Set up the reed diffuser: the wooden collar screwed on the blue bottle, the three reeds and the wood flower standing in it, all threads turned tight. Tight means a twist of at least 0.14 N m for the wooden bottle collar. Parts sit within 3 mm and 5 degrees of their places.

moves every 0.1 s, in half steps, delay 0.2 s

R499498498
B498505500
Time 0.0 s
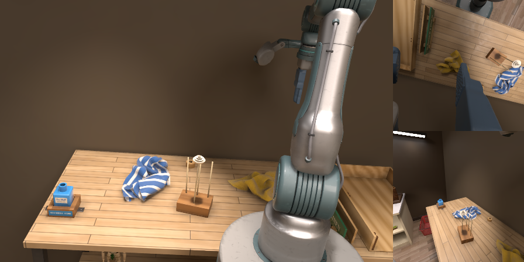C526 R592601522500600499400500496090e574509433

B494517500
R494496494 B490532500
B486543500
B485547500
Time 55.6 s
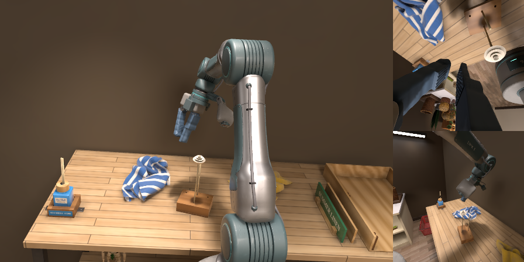C526 R502646526470591472569500427016e536554456

R554540511503466498500
R542538506503472496500
R531528506501480497500
R517514502502490499500
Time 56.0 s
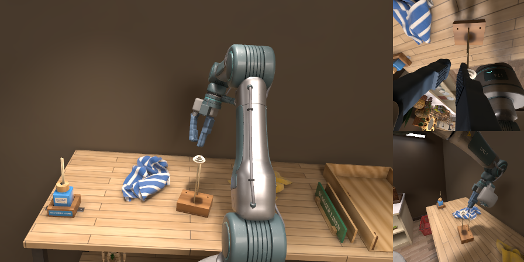C526 R517653530479591466586500448016e539559464

R506502499502496499500
hold
hold
R499498498
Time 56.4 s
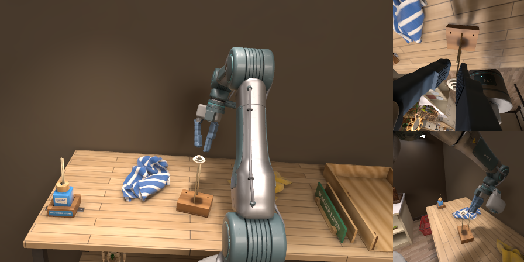C526 R521657531483592464590500457016e539561466

hold
R499498498
R498498497
hold
R499498498
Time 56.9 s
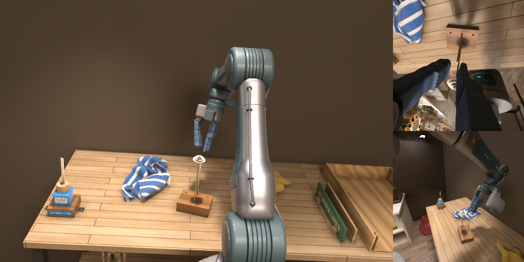C526 R521657531483592464590500457016e539561466

hold
hold
R501518490
R502538483
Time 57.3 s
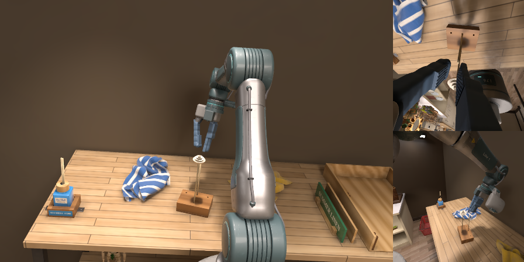C526 R520657531483592464590500457016e539561466

R498542485
R498538492
R498536497
R499530498
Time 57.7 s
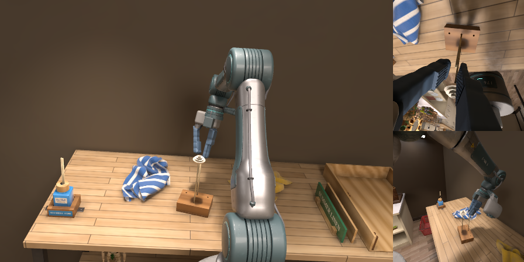C526 R520663529483592464590500457016e539562467

R499516498
hold
hold
R501498497500500500484
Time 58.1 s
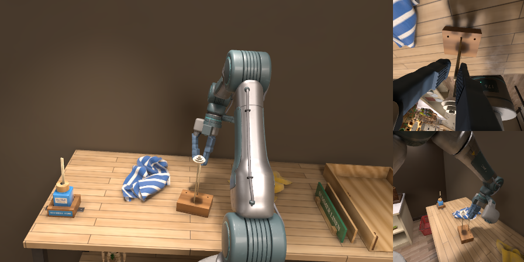C526 R520670529483592464590500457016e538564469

hold
hold
hold
hold
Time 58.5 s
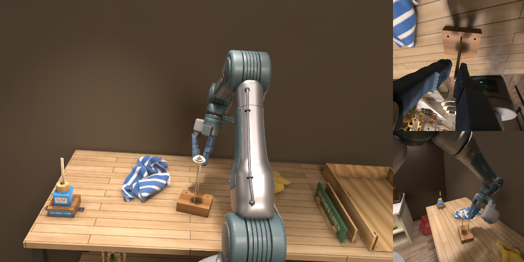C526 R520670529483592464590500457007e538564469

hold
R501462497
R501426497
R500400496500502500500
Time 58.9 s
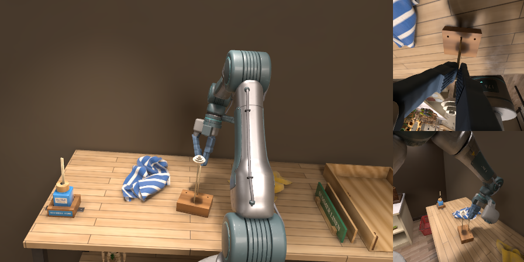C526 R520669528483592464590500457003e538564469

R494396494500506500500
R475406491498516501500
R452428488498526501500
R437458485498534501500
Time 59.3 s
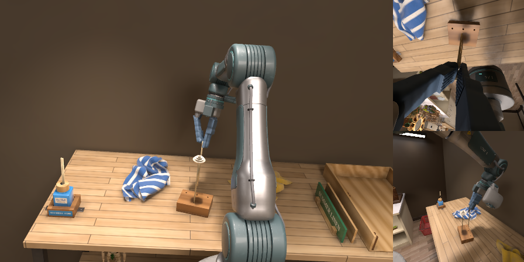C526 R519649528482592465589500454003e539558462

R431484483499538503500
R431496483499538503500
R431496483499538503500
R432494485498538501500
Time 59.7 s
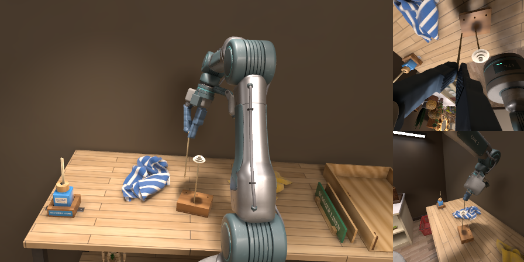C526 R505642525474592470574499433003e537554456

R432496485500538500500
R432496485501538502500
R434494484499538503500
R434494484499538503500
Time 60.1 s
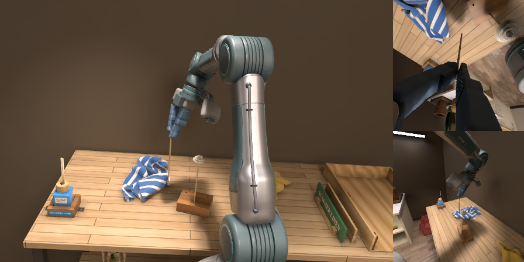C526 R490641523467592479551499414003e534551450

R434496484501538502500
R434496484501538502500
R435494486501538502500
R437496485499538503500
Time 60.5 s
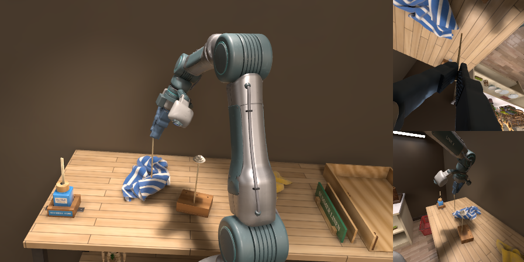C526 R475641520462592489524499403003e531549444

R437494485499538503500
R436494483498538501500
R434494484498536501500
R435496486501538502500
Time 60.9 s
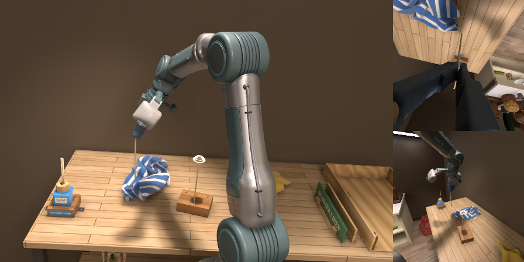C526 R461641517460592501495499400003e527547439

R437496485501538502500
R437494482499538503500
R438494484499538503500
R437494485501538502500
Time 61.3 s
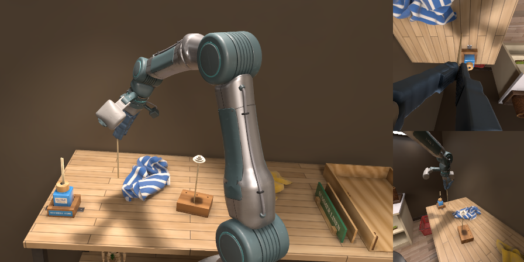C526 R446641514462592512467499405003e523547435

R437496485500538500500
R436496483498538501500
R437496482499538503500
R438494484499538503500
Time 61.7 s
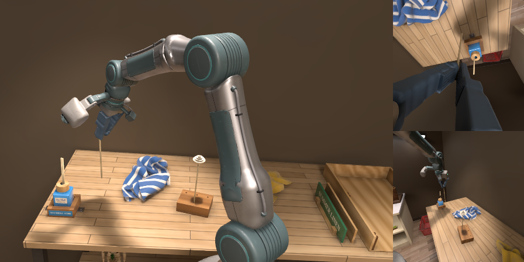C526 R432640512468592522442499419003e516548434

R438494484499538503500
R440496483501538502500
R443496484501536502500
R453496485501530502500
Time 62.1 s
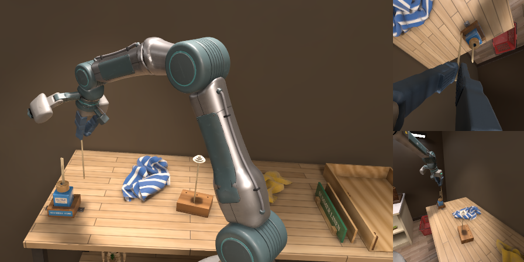C526 R418640509475592530421498439003e507551434

R466496489498522501500
R483496494
R496496497501502502500
hold
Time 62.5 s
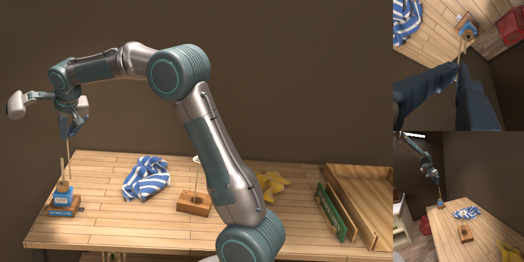C526 R408640507481592535410498456003e498556434

hold
hold
hold
R503498498
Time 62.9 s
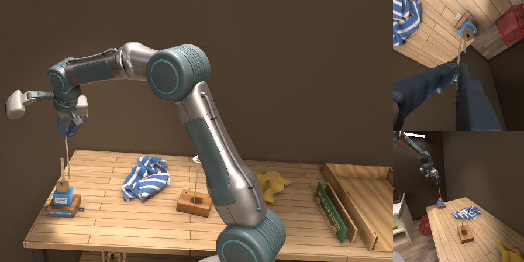C526 R408639507481592535410498456003e497556434

R505496497
hold
hold
hold
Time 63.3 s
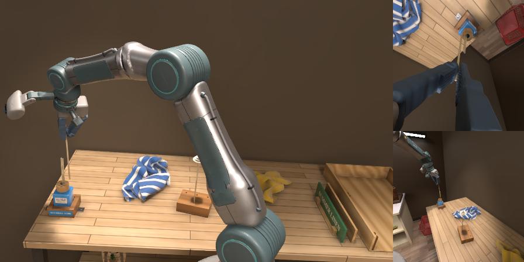C526 R408640507481592535410498456003e498556434

R488502495
R477508492498500501500
R476514493
R483516498499500503500
R493518499
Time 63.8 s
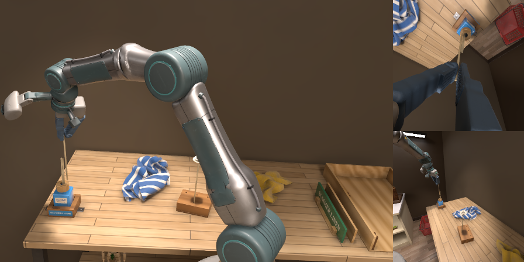C526 R405641506481592535410498456003e495558435

R501522497
R504534495
R503548496499500503500
R505564497
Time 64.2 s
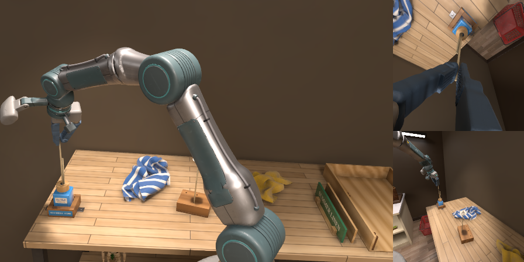C526 R403645506480592534410497456003e493559436

R506570499
R505560497
R504548495
R503534496
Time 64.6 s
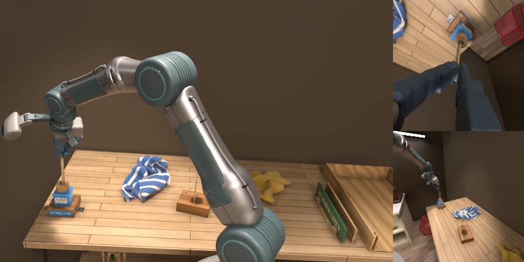C526 R403659506479592534410495456003e491562438

R503524496
R503512496
R503502498498500501510
R503500498498500501500
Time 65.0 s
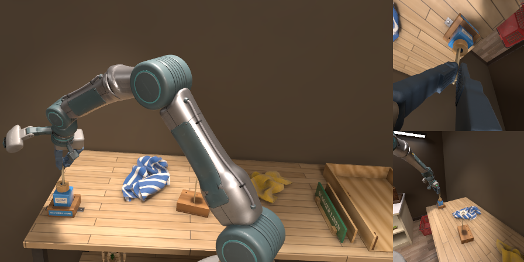C526 R403668506479592534410495456003e488564439

hold
hold
hold
hold
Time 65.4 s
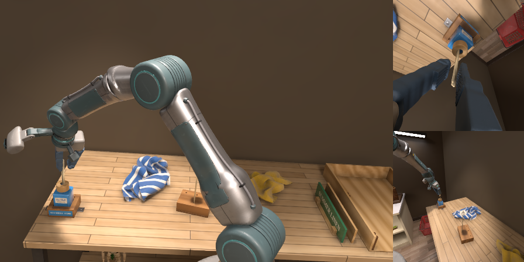C526 R403668506478592533410495456016e488564439

hold
R506464490
R513432482500500500540
R537420477500500500540
R563430481500500500540
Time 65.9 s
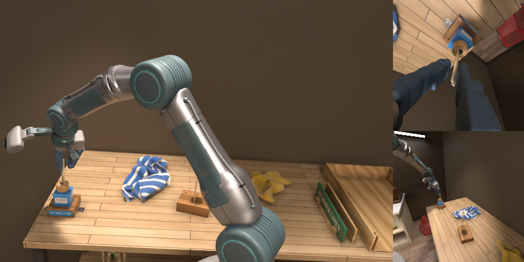C526 R403666505478592533410495456016e489563438

R587454495499502498534
R604478506
R610492512
R612492513499502498500
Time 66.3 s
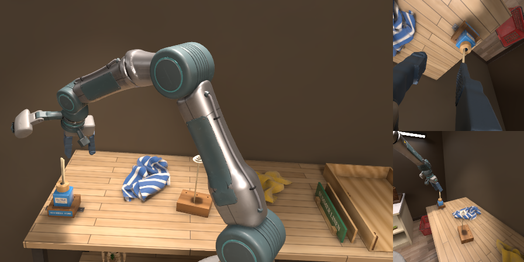C526 R415652502478592533410495457056e501554432

R612490511498502497500
R612490511
R612492511
R612492511498502497500
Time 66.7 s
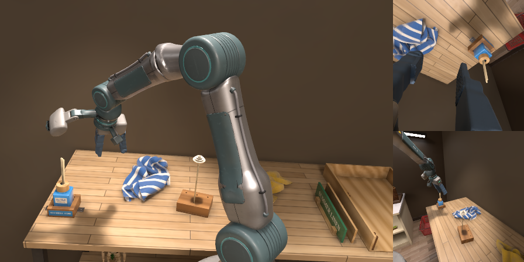C526 R439651505479592532410495458062e516547429

R612490511
R612490513498502497500
R612490513
R612492513500502496500
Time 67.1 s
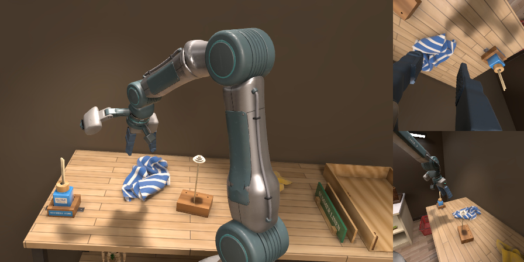C526 R463649507480593531409495458062e528543423

R612492513
R612492511498502497500
R610490512498504497500
R603492511
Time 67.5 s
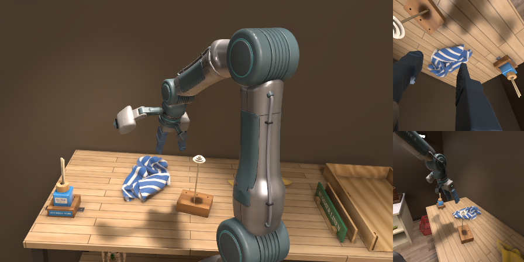C526 R487648510482593531409496459062e537541417

R583492509
R560494505
R531496503
R512498500
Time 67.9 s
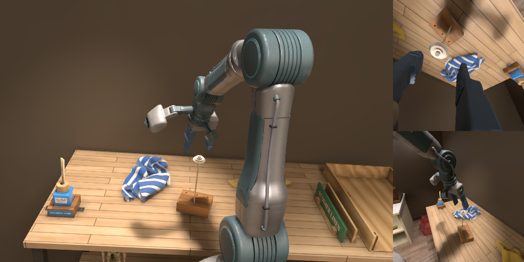C526 R508647512482594530409496460062e542540413

hold
hold
R496522505501500497500
R494544510
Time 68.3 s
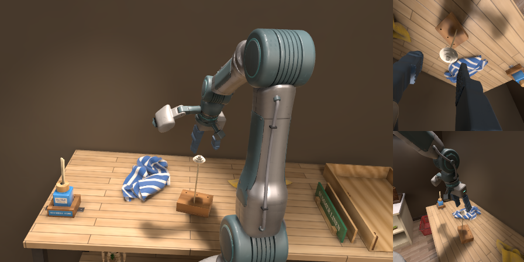C526 R512647513483594530408496460062e543540413

R494554515
R497550511
R502542503
R504532500502500499500
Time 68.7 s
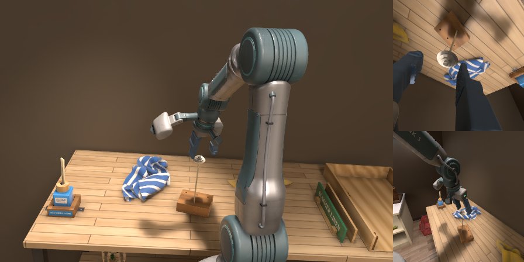C526 R511655515484594530408498460062e541541419

R503516498
hold
R501498497
R501498497500500500477
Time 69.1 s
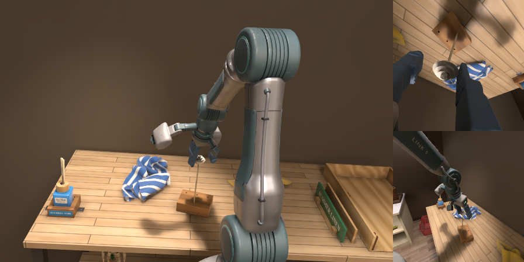C526 R511662516485594531408498460062e539542424

hold
hold
hold
hold
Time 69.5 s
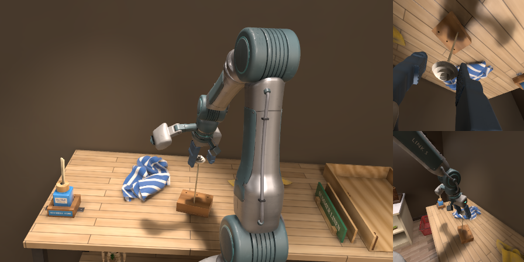C526 R511662516485594531408498460046e539542425

hold
R502466499
R502432499
R501406497
R495400498
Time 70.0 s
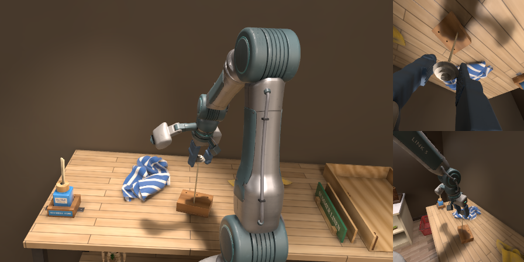C526 R511660516485594531408498460041e540541423

R471406498
R445422492500498500500
R417450487500496500500
R402478484500494500500
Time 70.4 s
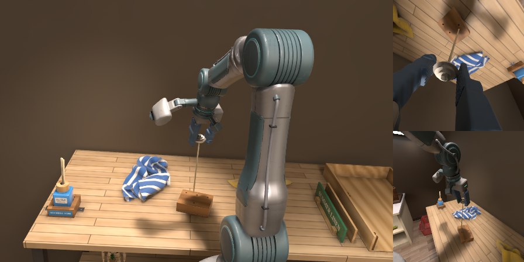C526 R509640516485594531408498460041e542540413

R394494483500494500500
R394496482500494500500
R395496481499494503500
R395498481499494503500
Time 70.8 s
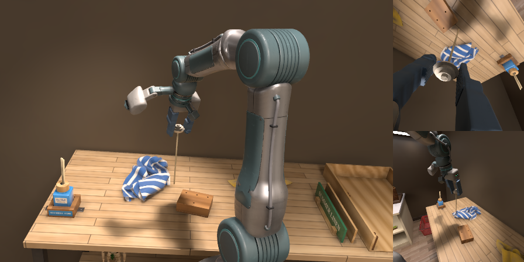C526 R489633514485594531410500457041e539540414

R396498482501494502500
R395498481501494502500
R395496481499494503500
R398496481499494503500
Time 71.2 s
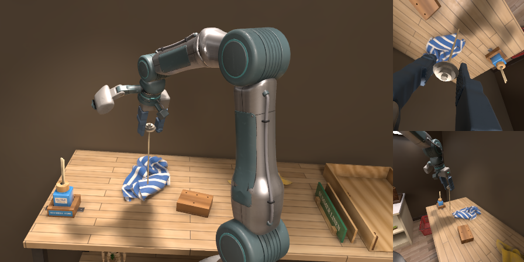C526 R466633510484594530411500454041e532542420

R399496483501494502500
R398496481501494502500
R398496481501494502500
R396496482501494502500
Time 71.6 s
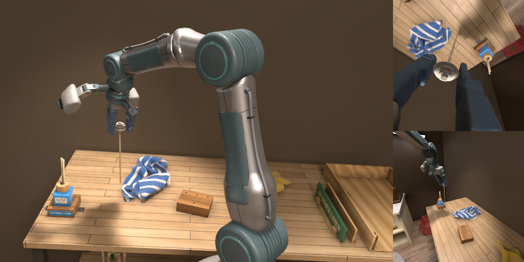C526 R443632507483594530413500451041e521545426

R398496481501494502500
R399496483
R403496483501494502500
R411496483
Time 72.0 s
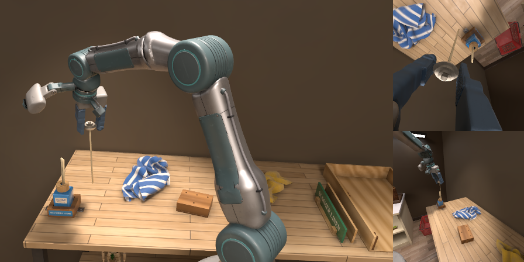C526 R420632504482594529415501447041e507551431

R428496485499496503500
R449496490
R476496493501498502500
hold
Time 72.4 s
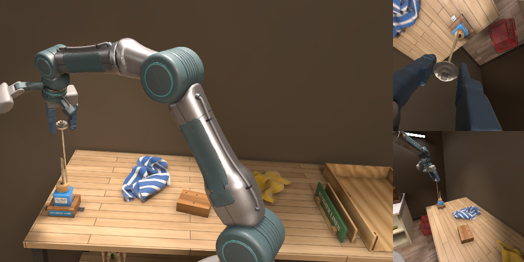C526 R400632501482594529417501445041e493559434

R503496498
hold
R503498501
R501502511498500501500
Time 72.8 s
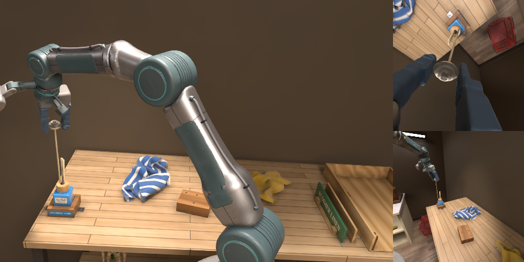C526 R397632501481594529417500444041e491560434

R501504522
R499508528498500501500
R499512523498500501500
R501516511
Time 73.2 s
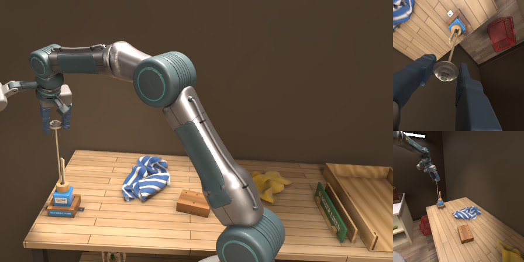C526 R397633503481594528417499444041e490562436

R504520503
R503532498500500500500
R501544502498500501500
R500564504
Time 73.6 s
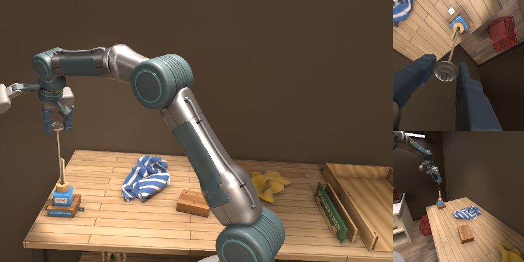C526 R396637507480594527417499444041e489564439

R500574504497500502500
R500566500
R501550497
R503536496
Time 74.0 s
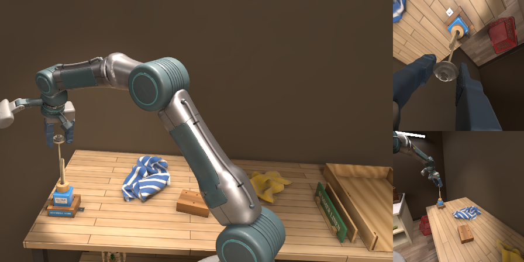C526 R396650508480595525417497444041e487566441

R504526495500500500500
R503512496
R503504496500500500521
hold
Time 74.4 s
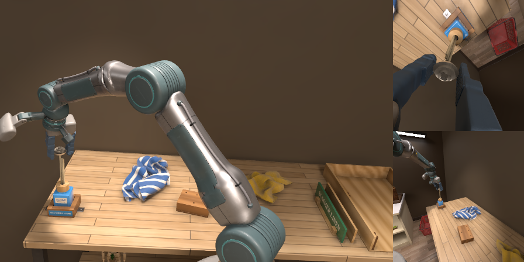C526 R396660508480595525417497444041e485568442

hold
hold
hold
hold
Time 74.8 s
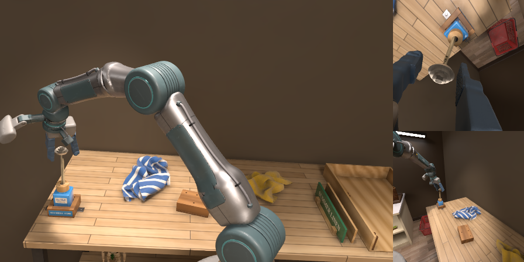C526 R396661508480595525417497444062e485569443

hold
R502470492
R503444485
R511422478
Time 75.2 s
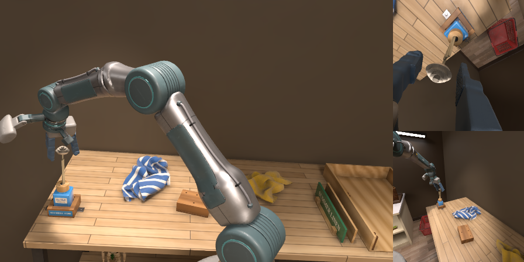C526 R396661508480595525417497444062e485569442

R519416476
R521412477
R521412477
R520416478
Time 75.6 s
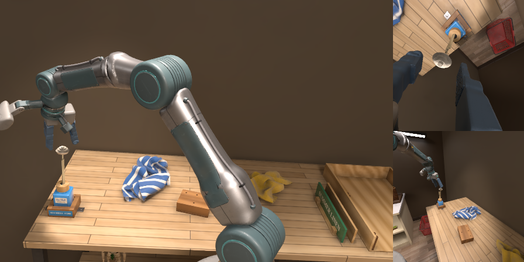C526 R397646504479595525417497444062e489563438

R518424479
R515440482
R511456487
R508476493
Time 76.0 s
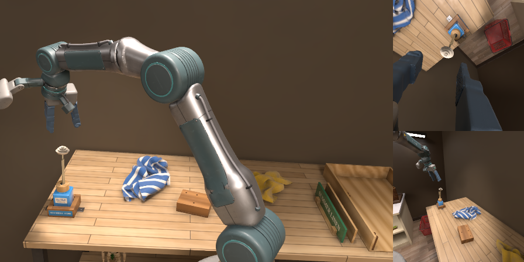C526 R401629500479595525417497444062e495558434

R503490496
hold
hold
hold
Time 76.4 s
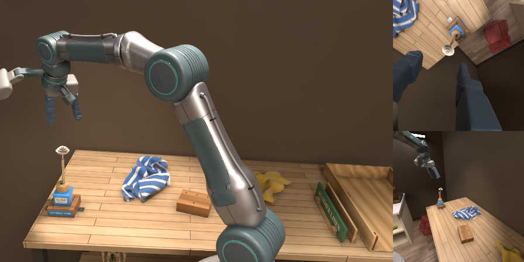C526 R402623498480595525417497444062e497556433

hold
R505498497
hold
R505496497
hold
